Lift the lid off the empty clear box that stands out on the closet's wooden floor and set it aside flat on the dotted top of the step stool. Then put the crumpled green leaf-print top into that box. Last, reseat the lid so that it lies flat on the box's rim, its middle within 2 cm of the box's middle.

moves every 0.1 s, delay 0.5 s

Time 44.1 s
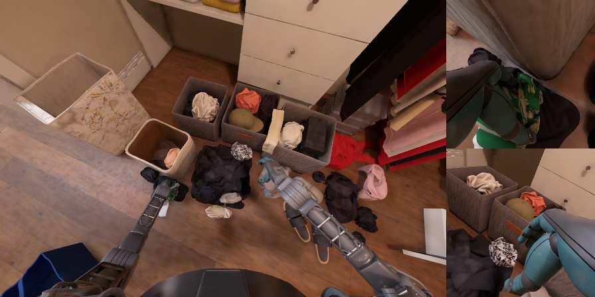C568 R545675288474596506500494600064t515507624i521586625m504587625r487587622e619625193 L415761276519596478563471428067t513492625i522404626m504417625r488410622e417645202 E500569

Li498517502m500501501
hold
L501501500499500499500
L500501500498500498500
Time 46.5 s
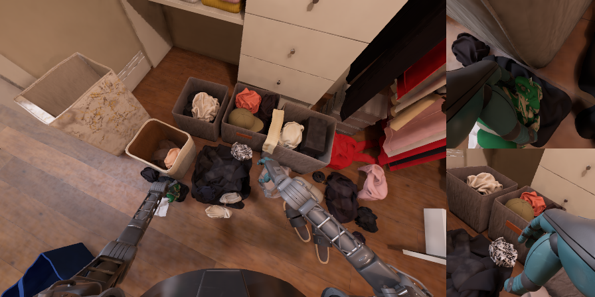C568 R545675288474596506501494600064t515507624i521586625m504587625r487587622e619625193 L417762274532588464558452434068t515492625i521404626m504414627r488410622e415645209 E500569

L501499499
L501497499
L500491499499501500500
L501485498500503500500e488496490
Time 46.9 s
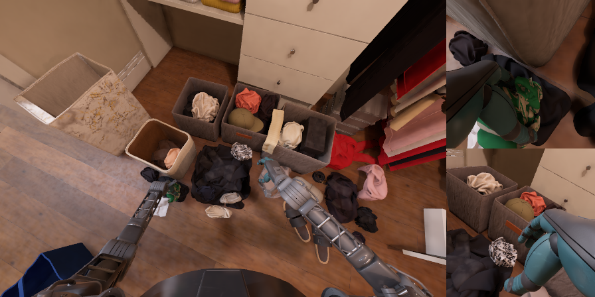C568 R545675288474596506501494600064t515507624i521586625m504587625r487587622e619625193 L418762274533587463557451434068t515491625i521404626m504414627r488410622e415645210 E500569

L502476497500506500500e483494483
L504468495500509500500
L506460494499513500500
L507456492499515500500
L508455493499517500500
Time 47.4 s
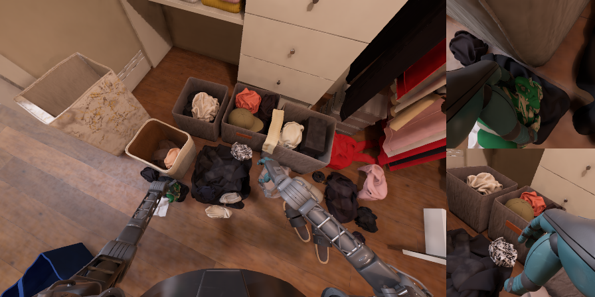C568 R545675288474596506500494600064t515507624i521586625m504587625r487587622e619625193 L418760273532587462556450434068t515491625i521404626m504414627r488410622e412644207 E500569

L507456494499519499500
L503456498499524499500
L500457501499528500500
L497459504499531500500
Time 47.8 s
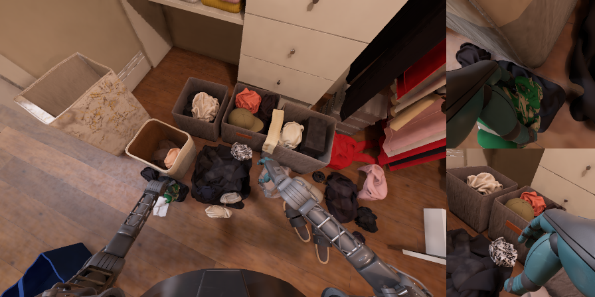C569 R545675288474596506500494600064t515507624i521586625m504587625r487587622e619625193 L420748271527587459548450428068t515491625i521404626m504414627r488410622e406641200 E500569

L496460505499534500500
L495460506499535500500
L494460506499535500500
L494460505499535500500
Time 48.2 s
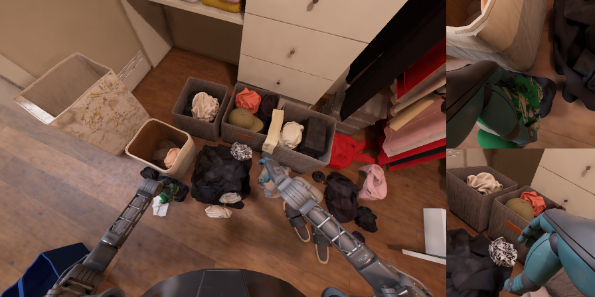C569 R545675288474596506500494600064t515507624i521586625m504587625r487587622e619625193 L422727269512586451522450416068t515491625i521404626m504414627r488410622e392633195 E500569

L494460505499536500500
L495460504499536501500
L494460504499535501500
L495463504499532500500
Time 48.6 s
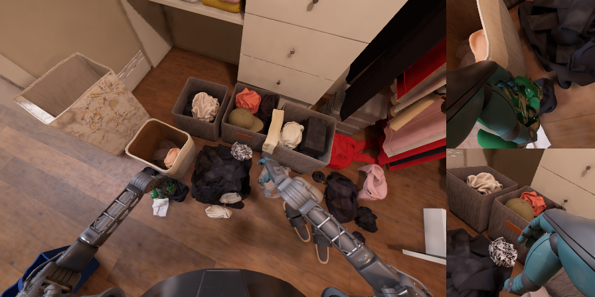C568 R545675288474596506500494600064t515507624i521586625m504587625r487587622e619625193 L419712270490586450486449415068t515491625i521404626m504414627r488410622e383626198 E500569

L495467503499529500500
L496475502499522500500
L497484501500514500500
L499493501500506500500
